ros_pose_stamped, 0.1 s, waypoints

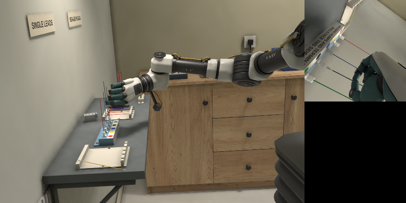R 589 -520 967, 99 -9 -14, 9 100 0, 0, tips 18 40 106, 20 51 108, 7 45 64, -10 42 58, -22 41 52. Base. Camera 486 580 1267, -5 -96 -28, -99 7 -7
pose: {position: {x: 0.5888, y: -0.5201, z: 0.9668}, orientation: {x: 0.034, y: 0.755, z: -0.028, w: 0.655}}
gripper: {position: 0.0000}
thumb: {thumb_x: 0.0177, thumb_y: 0.0399, thumb_z: 0.1062}
index: {index_x: 0.0197, index_y: 0.0506, index_z: 0.1077}
middle: {middle_x: 0.0065, middle_y: 0.0446, middle_z: 0.0642}
ring: {ring_x: -0.0102, ring_y: 0.0423, ring_z: 0.0576}
little: {little_x: -0.0215, little_y: 0.0414, little_z: 0.0521}
base: {forward: 0.0000, left: 0.0000, turn_left: 0.000}

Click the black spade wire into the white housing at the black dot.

pose: {position: {x: 0.5891, y: -0.5200, z: 0.9667}, orientation: {x: 0.033, y: 0.757, z: -0.028, w: 0.652}}
thumb: {thumb_x: 0.0176, thumb_y: 0.0441, thumb_z: 0.1043}
index: {index_x: 0.0202, index_y: 0.0471, index_z: 0.1056}
middle: {middle_x: 0.0066, middle_y: 0.0447, middle_z: 0.0642}
ring: {ring_x: -0.0105, ring_y: 0.0418, ring_z: 0.0575}
little: {little_x: -0.0207, little_y: 0.0406, little_z: 0.0526}
base: {forward: -0.0005, left: -0.0003, turn_left: 0.000}
